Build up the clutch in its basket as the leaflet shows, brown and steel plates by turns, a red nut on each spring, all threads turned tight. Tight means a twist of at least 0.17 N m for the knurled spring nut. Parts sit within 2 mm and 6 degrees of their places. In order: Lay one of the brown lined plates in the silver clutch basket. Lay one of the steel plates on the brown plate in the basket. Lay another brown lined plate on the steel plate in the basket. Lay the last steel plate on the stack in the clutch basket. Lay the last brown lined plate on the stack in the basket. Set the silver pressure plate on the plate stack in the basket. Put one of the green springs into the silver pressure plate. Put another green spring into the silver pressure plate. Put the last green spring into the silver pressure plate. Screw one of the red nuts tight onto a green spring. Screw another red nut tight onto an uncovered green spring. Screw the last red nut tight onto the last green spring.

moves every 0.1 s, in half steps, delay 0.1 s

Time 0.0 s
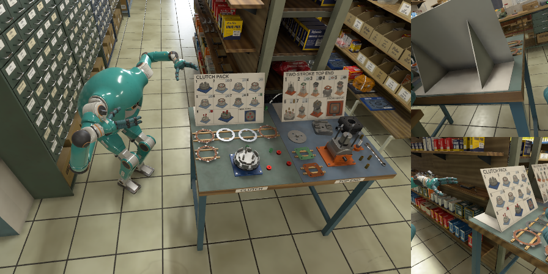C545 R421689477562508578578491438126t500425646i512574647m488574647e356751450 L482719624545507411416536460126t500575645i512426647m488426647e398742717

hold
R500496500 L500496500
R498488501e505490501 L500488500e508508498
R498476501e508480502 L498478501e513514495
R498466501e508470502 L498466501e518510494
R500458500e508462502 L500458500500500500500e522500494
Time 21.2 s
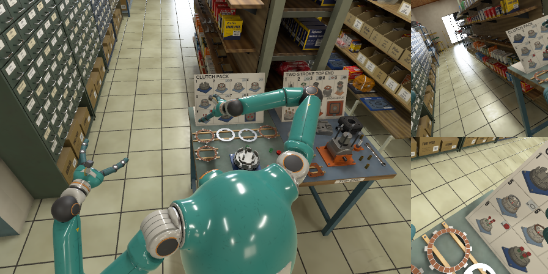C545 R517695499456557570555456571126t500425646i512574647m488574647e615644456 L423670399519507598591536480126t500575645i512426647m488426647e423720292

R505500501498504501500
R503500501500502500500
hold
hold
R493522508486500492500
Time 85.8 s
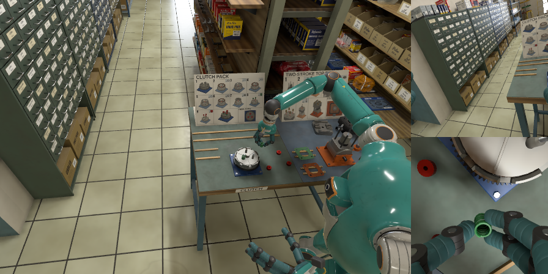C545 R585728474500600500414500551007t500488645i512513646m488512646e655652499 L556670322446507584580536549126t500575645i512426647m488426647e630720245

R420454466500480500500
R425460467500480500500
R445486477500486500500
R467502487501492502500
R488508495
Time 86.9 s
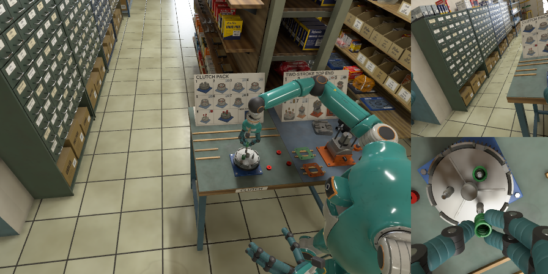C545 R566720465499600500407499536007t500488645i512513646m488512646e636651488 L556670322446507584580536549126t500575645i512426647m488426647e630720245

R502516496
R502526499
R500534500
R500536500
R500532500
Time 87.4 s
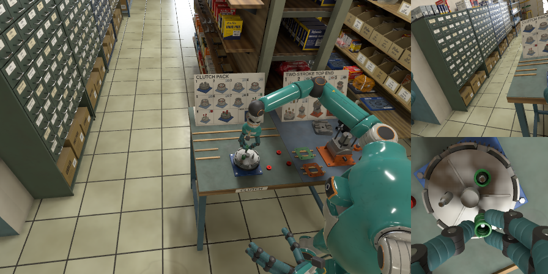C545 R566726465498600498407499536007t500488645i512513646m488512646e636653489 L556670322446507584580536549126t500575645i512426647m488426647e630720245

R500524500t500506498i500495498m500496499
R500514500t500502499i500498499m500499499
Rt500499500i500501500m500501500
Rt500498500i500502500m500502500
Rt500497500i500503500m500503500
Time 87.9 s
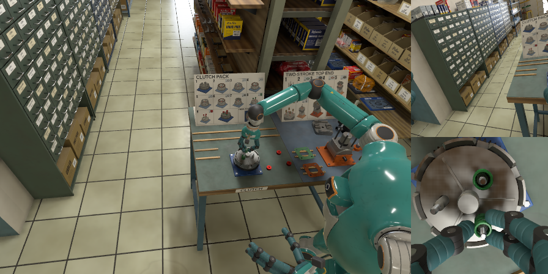C545 R566731465498600498407499536010t500487645i512514647m488513646e636656489 L556670322446507584580536549126t500575645i512426647m488426647e630720245

Rt500496500i500504500m500504500
Rt500495500i500504500m500505500
Rt500496500
hold
hold
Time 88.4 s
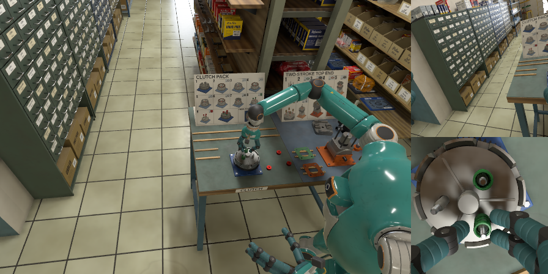C545 R566731465498600498407499536021t500481645i512519647m488519646e636656489 L556670322446507584580536549126t500575645i512426647m488426647e630720245

Rt500499500
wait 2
R503470505500498500500e508478502
R511442515t500497500i500503500m500503500e520466507
R534446538500496500500e545472522
R556464565500492500500e568482534
R568486581500492500500e575492537
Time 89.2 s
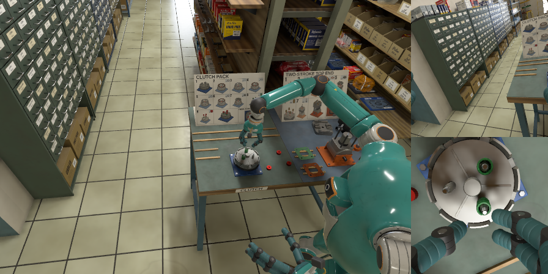C545 R569722469498600499406499535026t500478645i512521647m488521646e641651491 L556670322446507584580536549126t500575645i512426647m488426647e630720245

R567498584500492500500e576498535
R568508581501492497500e573502530
R568506581501492497500e574500524
R569504583500492500500
R569506583500492500500
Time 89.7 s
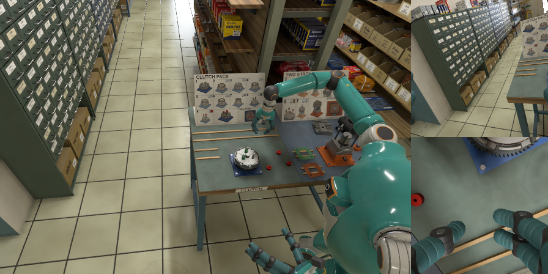C545 R588721491498600499404499527028t500477645i512522647m488522647e661650500 L556670322446507584580536549126t500575645i512426647m488426647e630720245

R569506583501492497500
R566504582501492497500
R568504581502494499500
R569504583502494499500
R568504581502492499500
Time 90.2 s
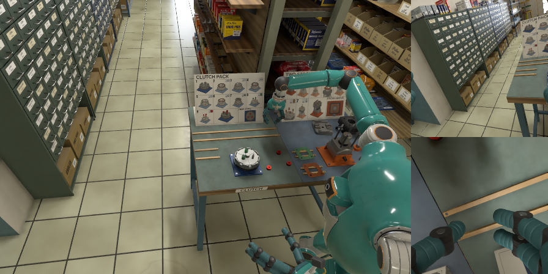C545 R606722513499600499402499520028t500477645i512522647m488522647e680651503 L556670322446507584580536549126t500575645i512426647m488426647e630720245

R566506577500492500500
R554504566500494500500
R540502549
R521502525502498499500
hold
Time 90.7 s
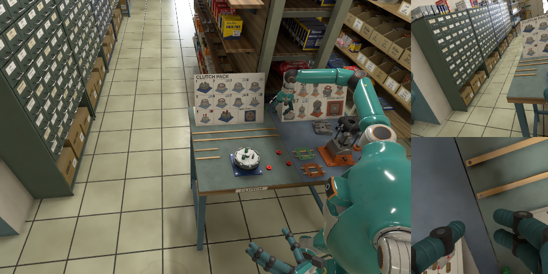C545 R622723532499600500401499515028t500477645i512522647m488522647e690652503 L556670322446507584580536549126t500575645i512426647m488426647e630720245

R500500500
hold
R499502503500502500500
R503510521500514500500
R505518541503528501500
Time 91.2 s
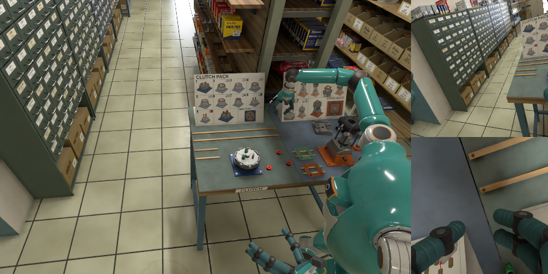C545 R623724534499600500401499516028t500477645i512522647m488522647e690652503 L556670322446507584580536549126t500575645i512426647m488426647e630720245

R507522552504534502500e488502503
R505524553504536502500
R502522555504536502500
R500524556504536502500
R494526557504536502500
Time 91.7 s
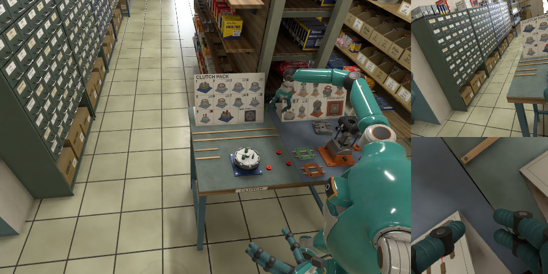C545 R624730548498600503411497546028t500477645i512522647m488522647e685654504 L556670322446507584580536549126t500575645i512426647m488426647e630720245

R486528559504534502500
R475528561505526504500
R467528559505518504500
R469528558506502506500
R473526557509486508500
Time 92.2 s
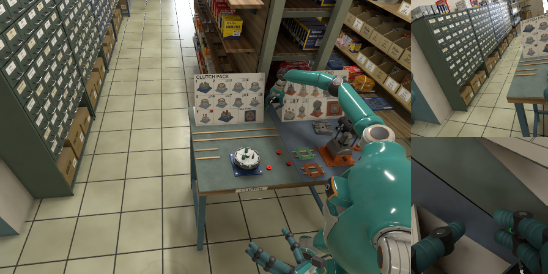C545 R618737564496600506425493566028t500477645i512522647m488522647e671663505 L556670322446507584580536549126t500575645i512426647m488426647e630720245

R485520546513474506500
R494512529515468503500
R497508523518468499500
R497506518517470497500
R497506511511480498500
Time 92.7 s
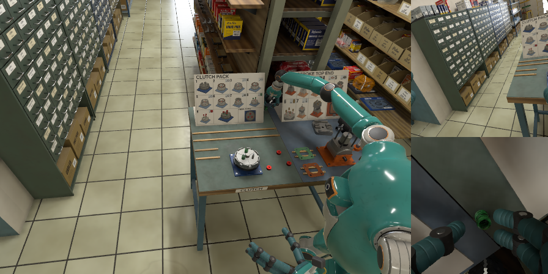C545 R615741574490598517411484544028t500477645i512522647m488522647e663670504 L556670322446507584580536549126t500575645i512426647m488426647e630720245

hold
hold
hold
R501514506
R502528511t500504500i500496500m500496500
R501534506t500505500i500495500m500495500
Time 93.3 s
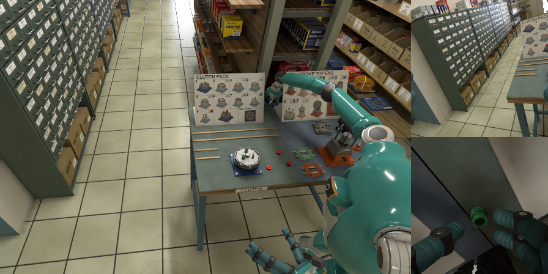C545 R615743575489597520409483538028t500477645i512522647m488522647e664671504 L556670322446507584580536549126t500575645i512426647m488426647e630720245

R501528502t500505500i500495500m500495500
R500516500t500505500i500495500m500495500
R500506500t500505500i500495500m500495500
Rt500505500i500495500m500495500
R500500500500502500500t500505500i500495500m500495500
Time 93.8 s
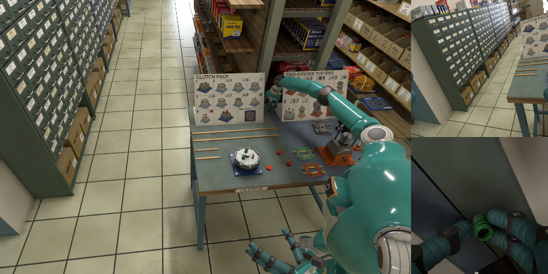C545 R615748576489597520409483538014t500484645i512515647m488515647e661676504 L556670322446507584580536549126t500575645i512426647m488426647e630720245

Rt500502499i500498499m500499499
Rt500504498i500496498m500497499
R500498500t500507496i500494497m500495498
R500480500t500508496m500495498e503480501
R499460498500502500500t500508497i500494498m500495498e505470501
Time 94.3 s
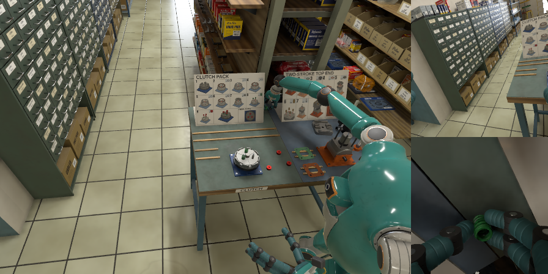C545 R615748576490597520409483539009t500487645i512513646m488512646e661676504 L556670322446507584580536549126t500575645i512426647m488426647e630720245

R503464489493516500500m500495498e502476499
R504482479487528498500
R508492470487534498500
R512484461489532497500i500493498
R521478449494524497500
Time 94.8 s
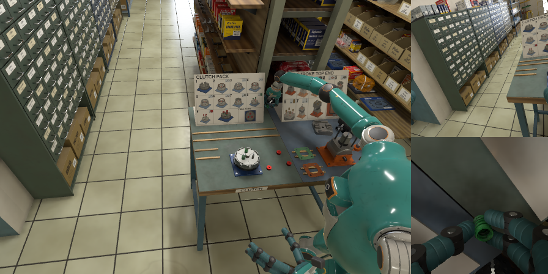C545 R616742572493599514417486555008t500488645i512513646m488512646e663670504 L555670322446507584580536549126t500575645i512426647m488426647e630720245

R524474438496516498500
R527472431497504499500
R523472429497492499500
R517472430499480498500
R511472431499472498500
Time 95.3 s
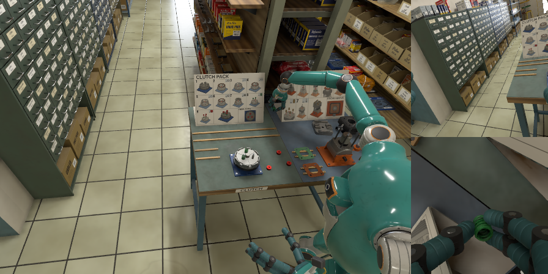C545 R622735555496599512423490563008t500488645i512512646m488512646e681657505 L556670322446507584580536549126t500575645i512426647m488426647e630720245

R506472431499468498500
R505472432499466498500
R501474434500464496500
R500474436500462496500
R499476438500462496500
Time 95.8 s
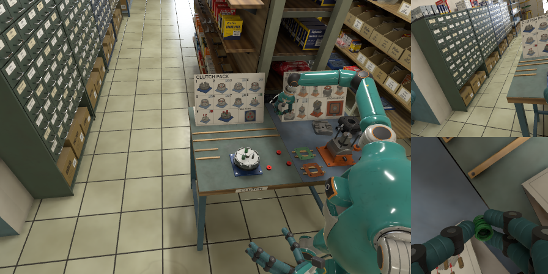C545 R624728537495599511408491537008t500488645i512512646m488512646e694652503 L556670322446507584580536549126t500575645i512426647m488426647e630720245

R495478440501466497500
R470484429500482500500
R447488417501500502500
R436492410502508503500e451494503
R433494409502510503500e442492504
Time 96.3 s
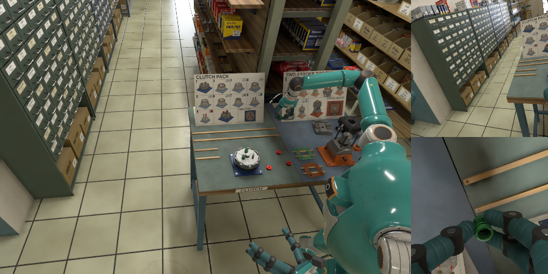C545 R618722518494599511402492517008t500488645i512512646m488512646e694650502 L556670322446507584580536549126t500575645i512426647m488426647e630720245

R434492411502510503500e432494502
R436494410502510503500e428496500
R434492411503510505500e424496496
R433492409503510505500e418492490
R435494408502510503500
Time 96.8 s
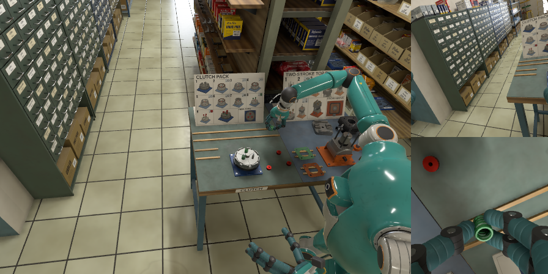C545 R600720493492599515404488525008t500488645i512512646m488512646e676648502 L556670322446507584580536549126t500575645i512426647m488426647e630720245

R435490408502510503500
R436494410502510503500
R434494411503510505500
R436496414503508505500e409492455
R444500419502508503500
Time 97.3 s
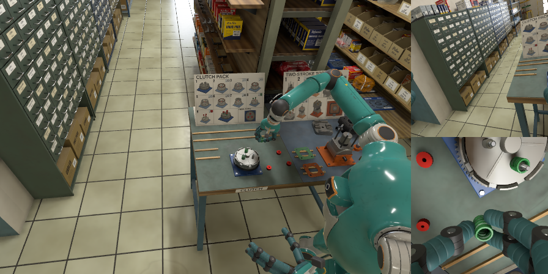C545 R583719469490598518407484534008t500488645i512512646m488512646e651648496 L556670322446507584580536549126t500575645i512426647m488426647e630720245

R459510441502506503500
R475520466501504502500
R490516487
hold
hold
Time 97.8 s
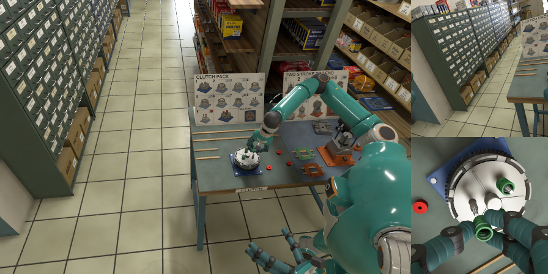C545 R573721455490597520409483538008t500488645i512512646m488512646e637648488 L556670322446507584580536549126t500575645i512426647m488426647e630720245

hold
R502502499496500500500
R503506498490500499500
R503516498
R502526499
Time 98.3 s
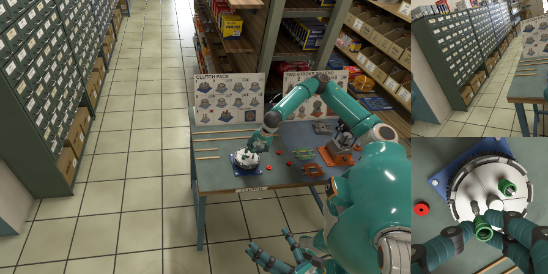C545 R574722455490598516409484539008t500488645i512512646m488512646e638649489 L556670322446507584580536549126t500575645i512426647m488426647e630720245

R500536500
R500538500
R500532500
R502522499t500505499i500495498m500496499
R500512500t500502499i500498499m500499499
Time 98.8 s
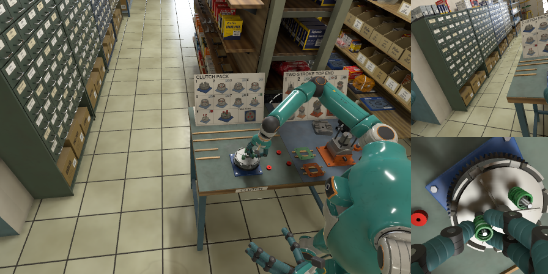C545 R574730455490598516409485539008t500488645i512512646m488512646e636653489 L556670322446507584580536549126t500575645i512426647m488426647e630720245

Rt500499500i500501500m500501500
Rt500498500i500502500m500502500
Rt500497500i500503500m500503500
Rt500496500i500504500m500504500
Ri500504500m500504500
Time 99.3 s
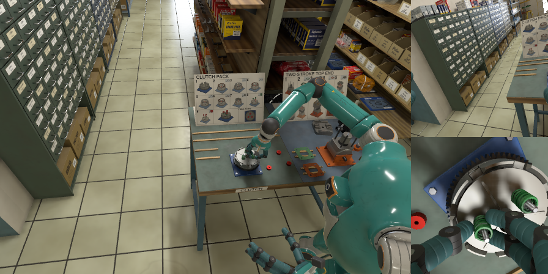C545 R574732455490598516409484539012t500485645i512515647m488514646e636654489 L556670322446507584580536549126t500575645i512426647m488426647e630720245

hold
R500500500t500499500
Ri500502500
hold
Ri500502500
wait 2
R509478499497490499500i500502501
